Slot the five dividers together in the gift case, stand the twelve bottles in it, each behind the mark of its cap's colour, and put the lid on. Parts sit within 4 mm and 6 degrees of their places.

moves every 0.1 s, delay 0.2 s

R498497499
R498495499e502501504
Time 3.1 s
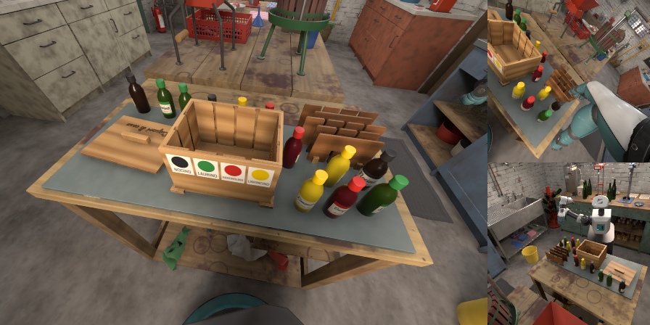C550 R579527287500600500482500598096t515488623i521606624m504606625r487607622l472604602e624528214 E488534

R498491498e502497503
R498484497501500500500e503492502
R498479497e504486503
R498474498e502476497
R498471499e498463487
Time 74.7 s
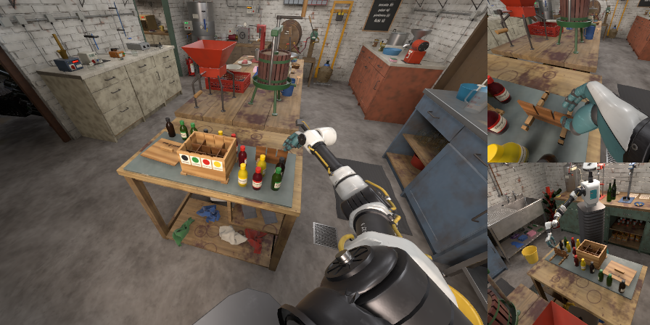C542 R556634425445582516527500596017t515531624i524563626m507562626r490540566l478539560e580597312 E465540

R499510498i500494499m499494499
R499504498t500504500i499494499m499494499
Rt500504500i500495500m500494500
Rt500504500i500496500
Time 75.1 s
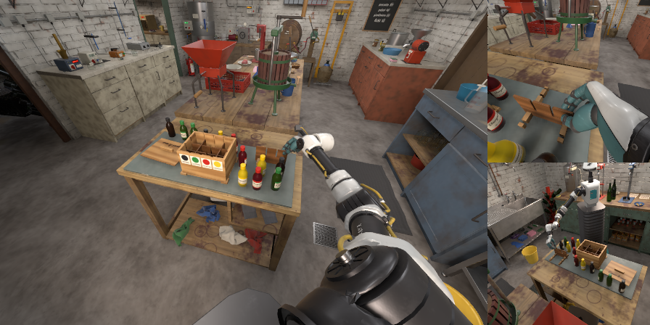C542 R556640425445582516527500596006t515535624i524556625m506556625r490540566l478539560e578600311 E465540

Rt500502499i499500500m500499499
Rt501508497i499499498m499498497r500500499l501500499
Rt501512496i499496498m499495497r500500497l501500497
Rt501513496i499495498m499494497
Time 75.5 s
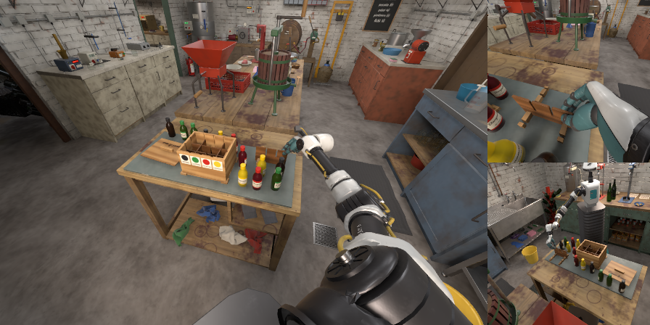C542 R556641425445582516527500596002t515536625i524554625m507554626r490540566l478539560e577600312 E465540

R500494499r500500497l501500497
R500487499m500493497r500500497l501500498
R499476499i499494498l500500498
R499467498r500500497l500500498
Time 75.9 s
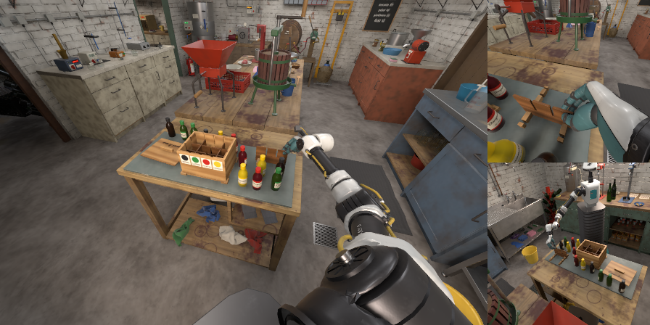C542 R556640425445582516527500596001t515538624i524554625m506554625r490540563l479539556e577600311 E465540

R497457497500499498500
R493449497502496496500m499494497r500501497l500501498
R487447497505494493500
R483453496507491489500
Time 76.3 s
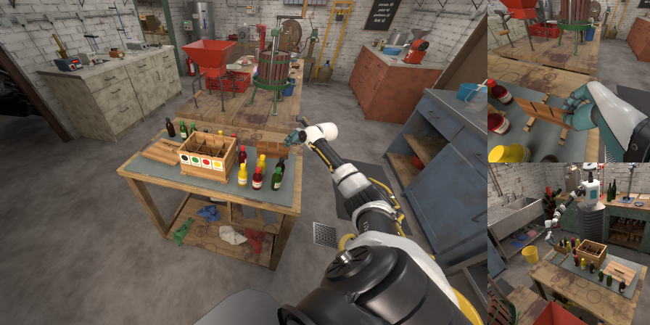C542 R555627425446583515526499597000t515538624i524554625m507553625r490540560l479539554e581595312 E465540

R480460495508489487500r500501498l500501498
R478465494508488486500
R476468494509488486500
R473471494509488486500r499501499l500501499
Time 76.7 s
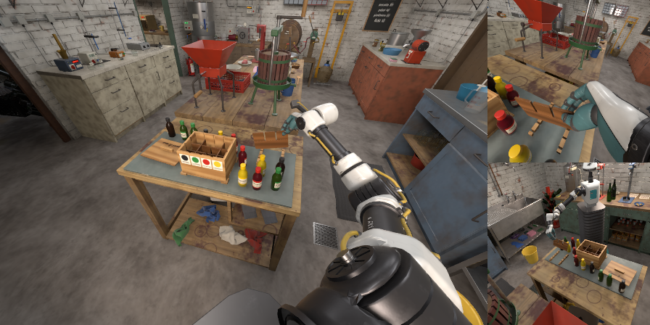C542 R549609424458589517512487598000t515538624i524554625m506553625r490541557l478541552e583591313 E465540

R471473493509488485500
R469475493509489485500
R468476493509489486500
R467478493509488486500
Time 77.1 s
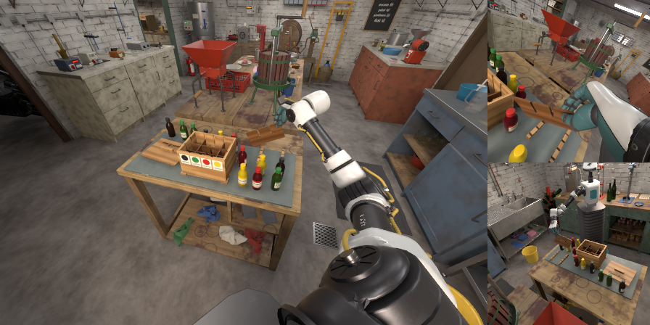C542 R541600422471593522495476597000t515538624i524554625m506553625r490542556l478542551e578593316 E465540

R466480492509488486500
R465482492509488486500
R465484491508488485500
R464485491509489485500
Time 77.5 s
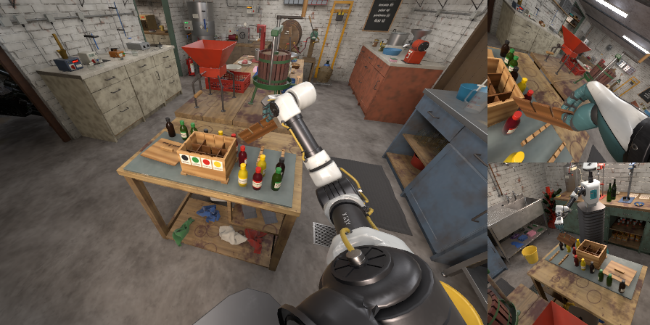C542 R527591420488594531471467590000t515538624i524554625m506553625r490542556l478542551e566597320 E465540

R464487491509489486500
R464488491509488486500
R464489491509488486500
R463491491509488485500
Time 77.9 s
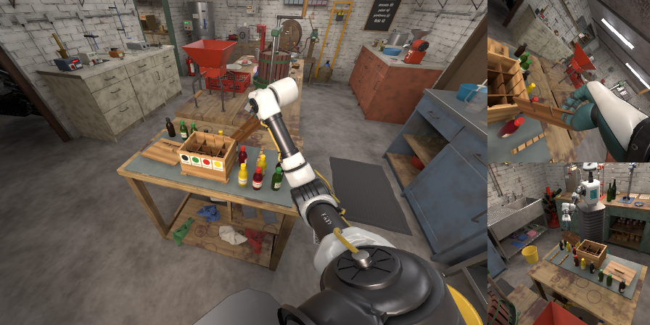C542 R513586418501591541451465580000t515538624i524553625m506553625r490542556l478542551e549602323 E465540

R463493491509489485500
R463494491509489486500
R463496491509489486500
R463496491509488485500
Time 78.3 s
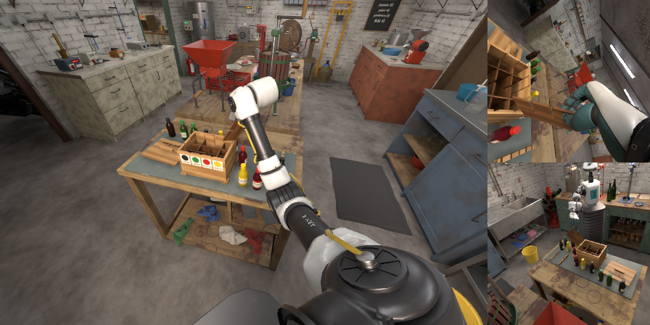C542 R499583415512584553432468566000t515538624i524553625m506553625r490542556l478542551e532604323 E465540

R463498491509488485500
R463499491509488486500
R464501491509489486500
R464503490509489486500
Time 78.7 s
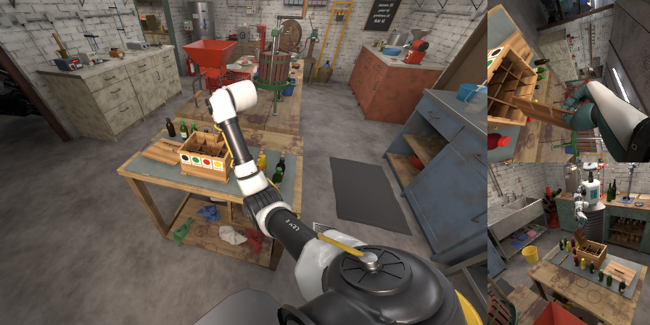C542 R485582413518574565417477550000t515538624i524553625m506553625r490542556l478542551e516606319 E465540

R463507490509488485500
R462510490509488486500
R465515491507490488500
R470520493505493491500
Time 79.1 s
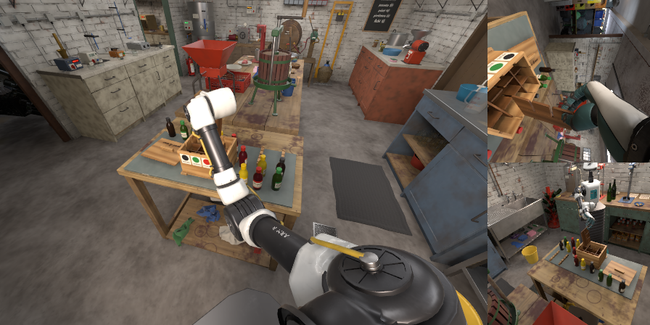C542 R470584410521561576406490534000t515538624i524553625m506553625r490542556l478542551e504607313 E465540

R479521495503496495500
R488517496502498498500
R496511497
R499506498
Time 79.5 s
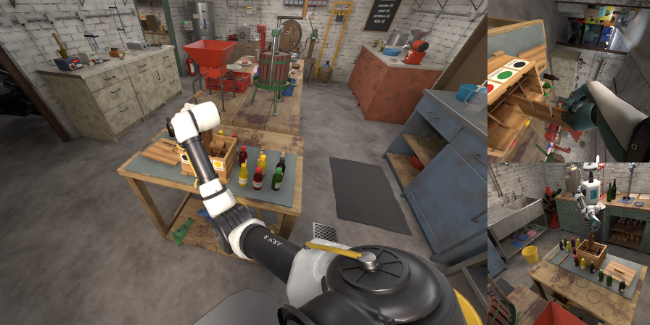C542 R460592409520554582403499525000t515538624i524553625m506553625r490542556l478542551e497609306 E465540

R500504499
R500503499
hold
R500499498
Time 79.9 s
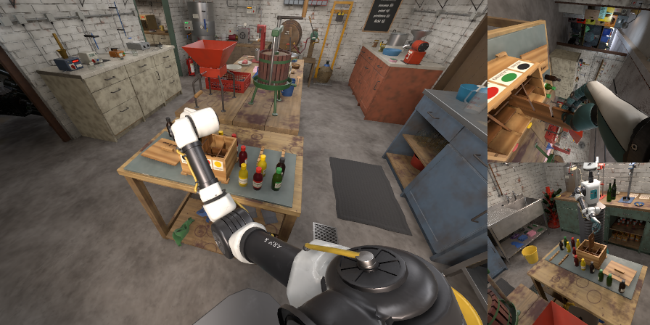C542 R459596409520554582403499524000t515538624i524553625m506553625r490542556l478542551e497611304 E465540

hold
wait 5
R499502499498500500500
R499506500496499501500
R499507500
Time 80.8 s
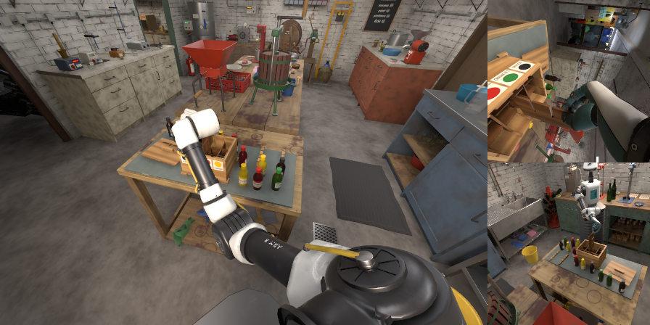C542 R459596409520554582403498525000t515538624i524553625m506553625r490542556l478542551e497611304 E465540

R500506500
R500509499
R500512498
R500509498
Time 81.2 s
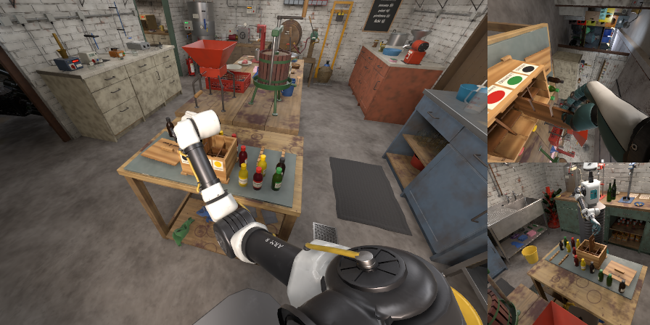C542 R459600409519557580403498524000t515538624i524553625m506553625r490542556l478542551e498611305 E465540

hold
hold
hold
R499502498
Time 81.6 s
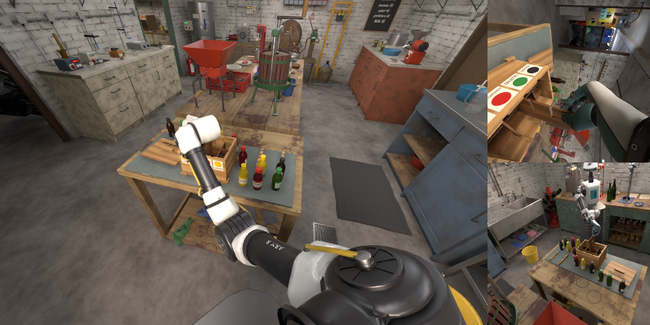C542 R459603409519557580403498524000t515538624i524553625m506553625r490542556l478542551e499613304 E465540

R499508498
R499516498
R500519499
R500517499
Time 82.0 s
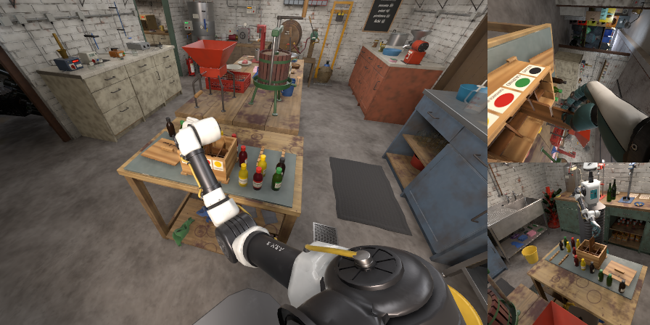C542 R459606409519557580403498524000t515538624i524553625m506553625r490542556l478542551e499613303 E465540

R500511499
R500504498
hold
hold
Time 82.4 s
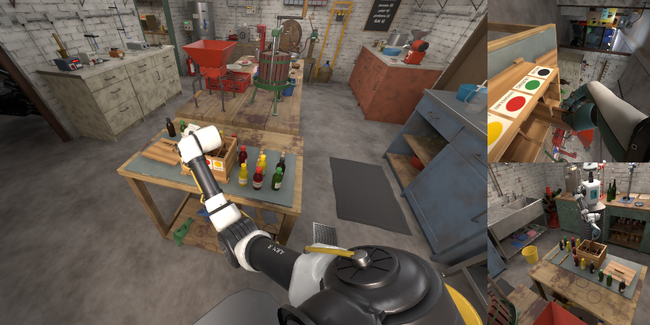C542 R459612409519557580403498524000t515538624i524553625m506553625r490542556l478542551e501616301 E465540

hold
Rt500508497i499496498m500496498r500501500
Rt500503499i500499499m500498499
Rt500499500i500501500m500501500r500499500
Rt500497500i500503500m500503500r500499500
Rt500495500i500505500m500505500
Rt500493500i500508500m500509500r500499504l500498504
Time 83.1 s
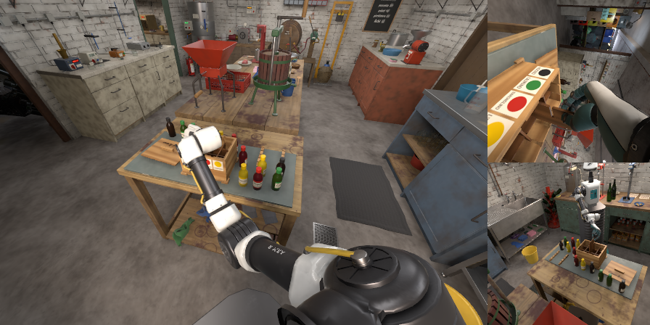C542 R459613409519557580403498524002t515537624i524554625m506554625r490543556l478542550e501616301 E465540

Rt500496500m500507500l500499503
Rm500504500r500499507l501498505
Rl501499502
R499495495r500500504l500500502
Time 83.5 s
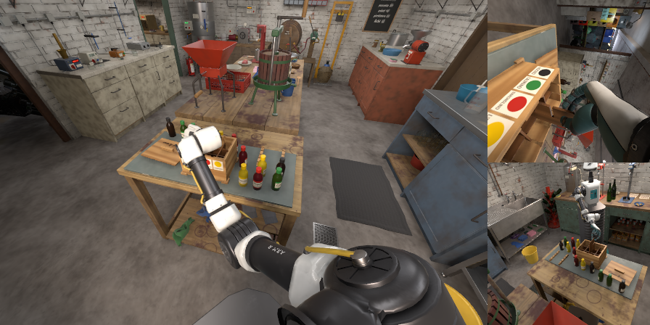C542 R459613409519557580403498524016t515530624i524562625m506562625r490541559l478541553e501616301 E465540

R498492491r500500502l500500502
R497490487r500500502
R497490487r500500502
R498486491l500500502
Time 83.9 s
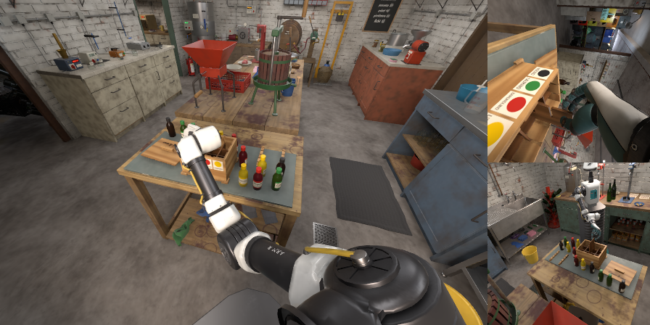C542 R458611408519557580403498524017t515530624i524563625m506563625r490540564l478540556e500616300 E465540

R499482495
R500476499l501500501
R500474499l501500501
R500477499
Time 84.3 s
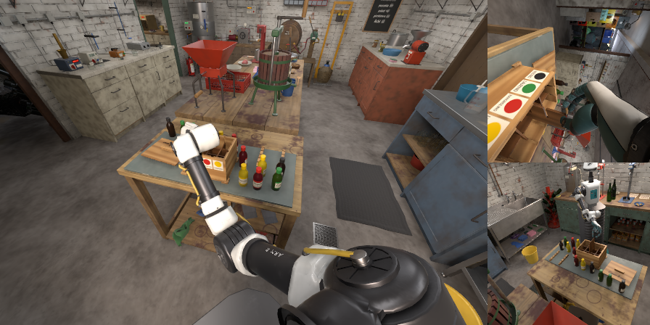C542 R458607405519557580403498524017t515530624i524563625m506563625r490540566l478540559e498616299 E465540

R500484499
R500491499
hold
hold
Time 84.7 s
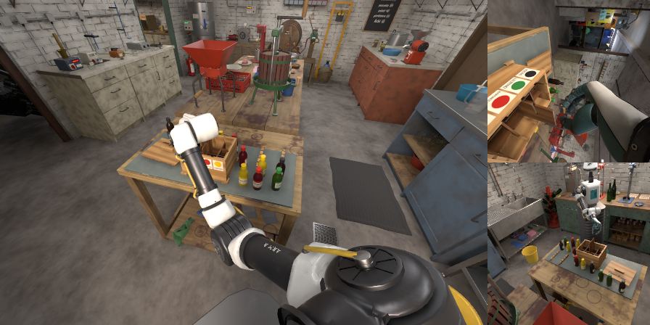C542 R458599405519557580403498524017t515530624i524563625m506563625r490540566l479540559e496613302 E465540

B500499501
B505494509
B513485524
B522475541
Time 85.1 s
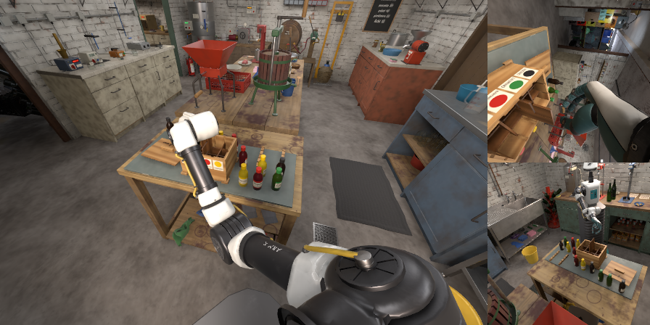C542 R458598405519557580403498524017t515530624i524563625m506563625r490540566l479540559e496612302 E465540

B530467554
R500502505499500500500 B535461563
B536459565
B535461562
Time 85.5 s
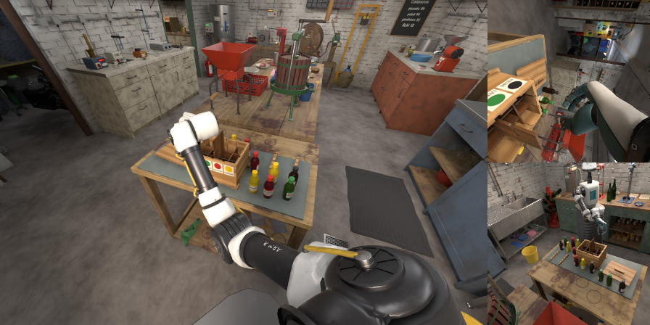C542 R458598406519557580403498524017t515530624i524563625m506563625r490540566l479540559e497612304 E465540

B530467554
B523475542
B514484527
B505495511
